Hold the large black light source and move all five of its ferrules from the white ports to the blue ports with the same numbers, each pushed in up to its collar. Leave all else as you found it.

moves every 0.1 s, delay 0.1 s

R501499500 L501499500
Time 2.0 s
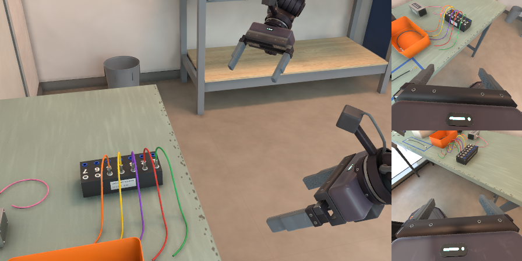C532 R535605480454561436419500559110e615504542 L537605365440568542560504580110e614506292

B500498504
B500491514
L501500500 B501483527
B501474540
B502467551
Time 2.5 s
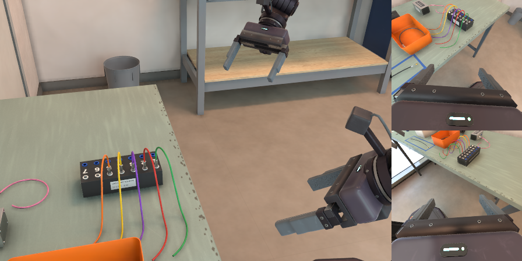C532 R530604479459562433415500552110e604504548 L541605364437568538554503584110e623506299

B503462560
B503458566
B503455571
B504454573
B504455572
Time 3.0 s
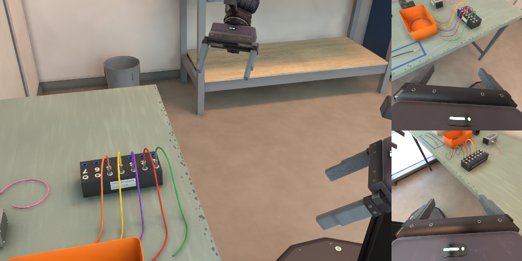C532 R515604478475561425405500531110e576504560 L552605369430568522533503594110e645506319

B503457568
B503461562
B503466554
B502472544
B500480532
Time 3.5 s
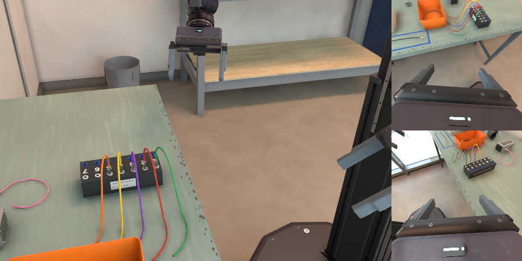C532 R500605472494561421400500508110e538504566 L562604375427568504509504599110e665506350

B500489519
hold
hold
hold
hold
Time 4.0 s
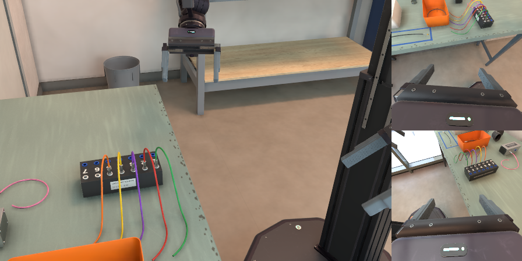C532 R498604469498562421400500503110e528504566 L564605375427568501505503600110e669506359

hold
hold
hold
L501499500
Re498500501 Le500501498
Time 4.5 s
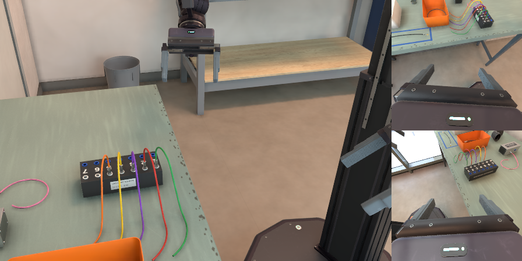C532 R498604470498561421400500503110e528504566 L564604376427568501505503600110e669506359

Re496500502 Le500501496
Re496499502 Le500501495
R501498501e495499502 Le500501495
Re494498502 Le501502495
Re492498501 Le500502495
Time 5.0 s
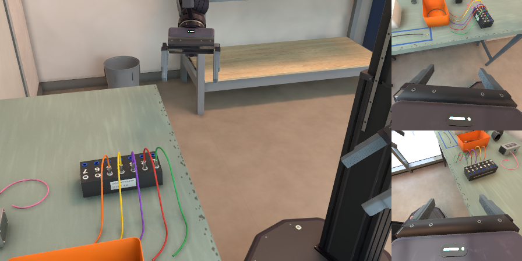C532 R498604470498561421400500503110e527503567 L564605376427568501505503600110e669507357

Re491497500 Le500501494
Re488495499 L501499500e499501493
Re485493497 Le499501493
Re480489492 Le498501494
Re475485486 Le497500494
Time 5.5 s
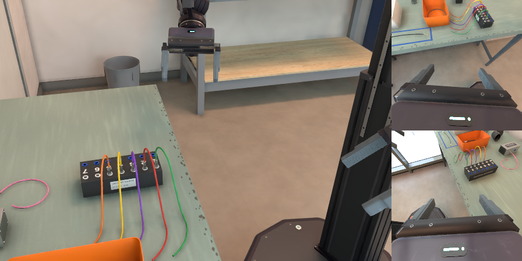C532 R498604470498562421400500503110e520501567 L564604376427568501505504600110e669508354

Re473484482 Le497500494
R501500500e476487481 Le497500495
Re483491484 Le497500496
Re490495489 Le497500496
Re493496491 Le497500497
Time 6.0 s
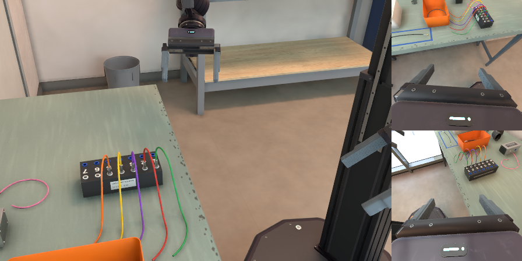C532 R498605470498562421400500503110e507493558 L564604376427568501505503600110e667507351

Re495498493 Le498500498
Re498499496 L501501500e498501499
hold
hold
hold
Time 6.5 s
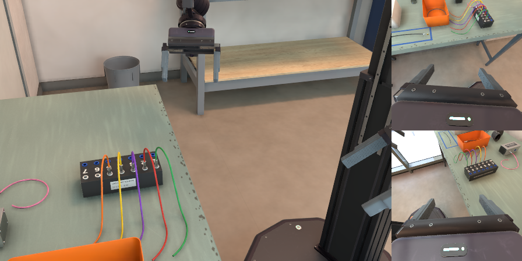C532 R498604470498561421400500503110e505491554 L564605376427568501505503600110e666507349

hold
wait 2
Re507504508
Re512507513
Re511506512
Re510507510
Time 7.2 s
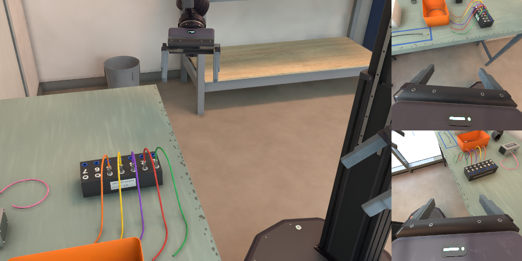C532 R498604470498561421400500503110e508493557 L564605376427568501505503600110e666507349

Re509506509
Re508507507
hold
Re506505505
hold
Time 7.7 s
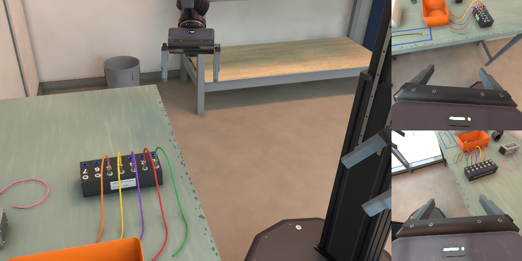C532 R498604470498561421400500503110e512496561 L564605376427568501505503600110e666507349

Re505505504
hold
Re504505503
hold
Re504505503
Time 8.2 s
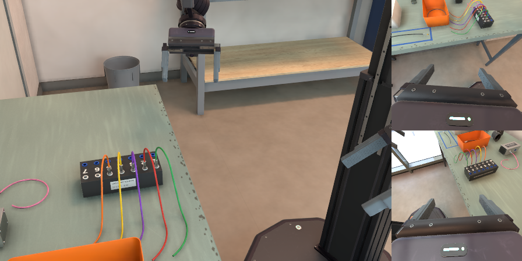C532 R498604470498562421400500503110e515497564 L564605376427568501505503600110e666507349

hold
hold
Re504502504
hold
hold
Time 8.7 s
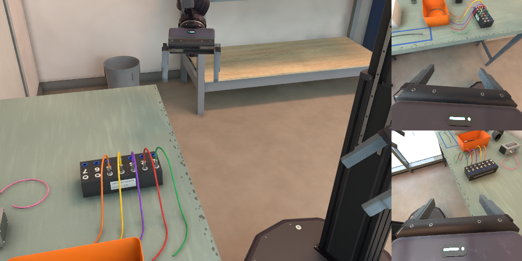C532 R498605470498562421400500503110e517499565 L564605376427568501505503600110e666507349

R493501495502499500460 L489502509500499502490
R482501487504497500460 L476506519500497504500
R474501482505496501460 L468508525500496505500e506563522
R470501480506496501500 L464509528500496506500
R470501479507496501500e485523487 L462509530500496506500
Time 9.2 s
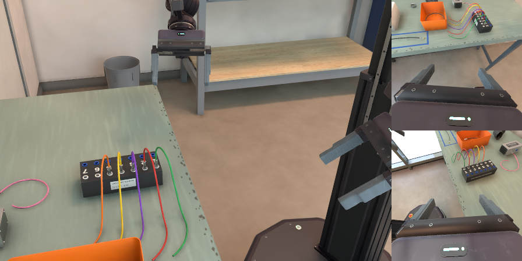C532 R489605464501566425400499498101e514506563 L553608384423563498500504600100e668533359

R470501479507496501460e482519483 L463509530500496506500
R470501479506496501460e481521479 L463509530500495507500
R471502479506496501460e481520477 L463509529500495507500
R471502480507496501462e480520473 L463509529500496506500
R470501478507496501500e479517469 L464510529500496506500
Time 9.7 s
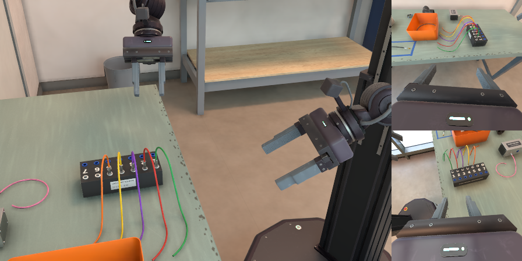C532 R474607453505574433400499491037e506515554 L533613399416554491492503600100e660557376

R472503477507496501500e479516465 L464510528500495506500e460528525
R473503476507496501500 L464510528500495506500e452521513
R475505475507496501500 L463510527500496507500e449517512
R478507473506496501500 L463510528500496507500e449514517
R486512472506496501500 L464511527500495506500e451511524
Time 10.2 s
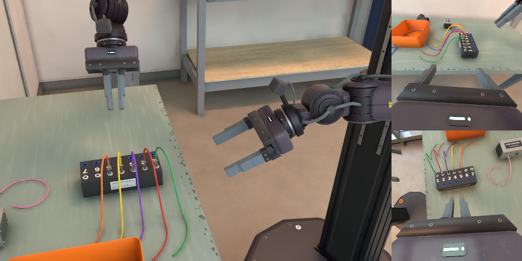C532 R456609438510583444402499482013e493524529 L509620416411543483482502598100e631574391

R495516472507496502500 L465512525500496506500
R502517477506496502500 L471514516500497505500
R504513483504497501500 L479514506500497504500
R504507491 L490509501
hold
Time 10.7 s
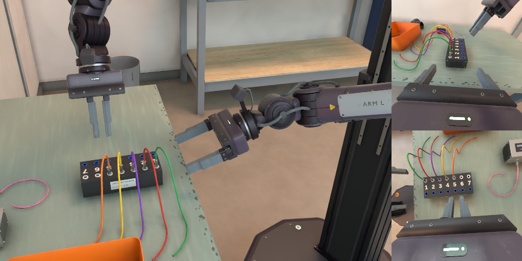C532 R453618426512588453403500475013e489528512 L492627425409534477475500597100e615576404

hold
hold
hold
hold
R502499499 L501499498
R503499499 L502499498
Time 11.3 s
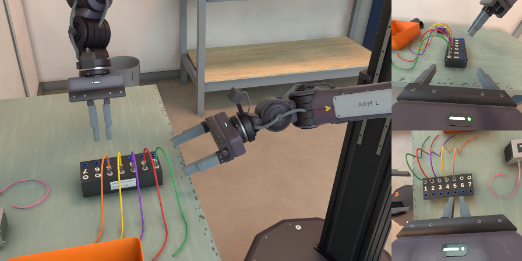C532 R454618426512588453403500475013e490528512 L492627425409534477475500597100e615576404

hold
hold
hold
R504503494 L488506496500499500494
R507508488 L475511493
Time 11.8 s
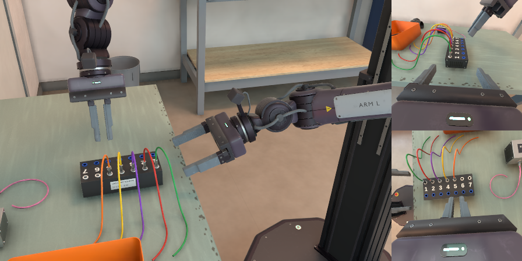C532 R454618425512588453403500475013e490528512 L492628424409535477475500597100e615576404

R507510484501499500500 L468510492
R506508484 L469508491501499500500
R504503489 L482503494e476493503
R503500497 L496500498500500500500e486495493
Le489496489
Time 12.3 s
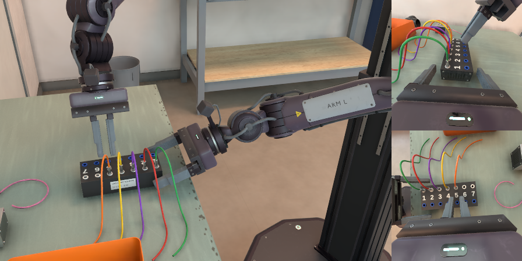C532 R456622418513588454403500474013e490530505 L477632420410535475473500596098e601573408

Le489495489
R502500498 L498499499500500500486e486494492
R503502494500499500500 L490501497e483493499
R503502493 L488501496
L494500498
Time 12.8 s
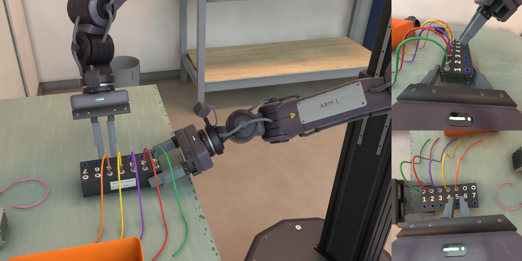C532 R457623417513588454404500474013e490530504 L475633420409534475474500596080e594570404

hold
hold
L502499500500500500475
hold
hold
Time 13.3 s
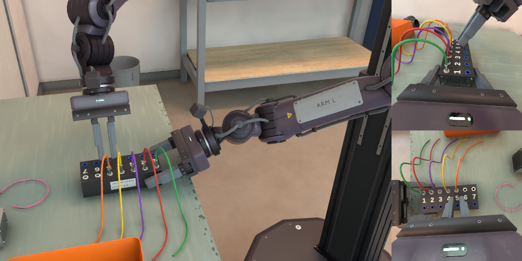C532 R457623416513588454404500473013e490531503 L474633420409535475474500596080e593570405

hold
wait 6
L502498500
hold
hold
R504502491 L501501500
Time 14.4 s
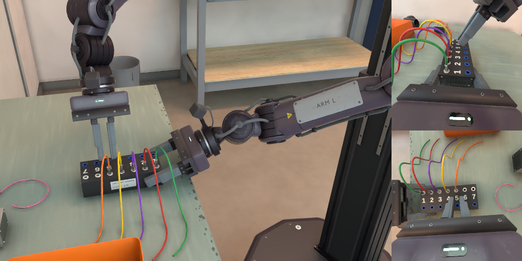C532 R457623416513588454404500473013e490531503 L474633419410535475474500596070e593570404

R506504483 L502504500500500499500
R507504483 L502504500
R505503487
R503502493
R501500498499500501500
